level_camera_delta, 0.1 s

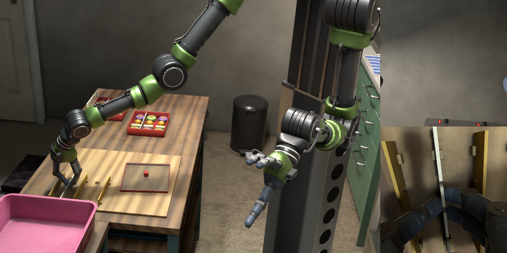R -390 983 1505, 10 100 -1, 99 -10 -11, 0, tips 0 -8 145, 12 8 147, -12 8 146. L 151 600 898, -57 0 -82, 0 100 0, 126, tips 0 75 145, 12 -74 147, -12 -74 147. Base. Camera 1023, 1 45 89, 100 -3 0

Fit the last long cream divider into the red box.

R500497500t500510496i500492497m500493497 L500500500i500500500m500500500 B500500500
